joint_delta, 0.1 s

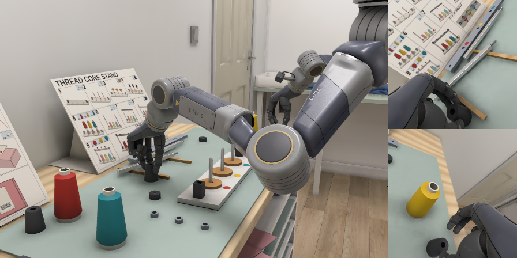R joints 86 63 -107 132 23 -92 82, 365 -302 77, -1 0 -100, 80 -60 -1, 39, tips 15 20 124, 24 74 125, 6 74 125, -10 40 66, -21 39 59. L joints 46 50 -66 82 49 -65 -6, 586 200 45, 1 0 -100, -89 45 -1, 24, tips 15 -25 124, 24 -63 126, 6 -65 125, -10 -40 64, -21 -39 58. Torso joints 571. Base. Camera 117 961 372, 40 -88 -25, -91 -42 0

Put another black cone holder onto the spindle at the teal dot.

R500500500500500500500499t500500500i500500500m500500500r500500499l500500500 L499516512528504469520485t501494499i499504499m500503500r500500497l500500498 B500500500
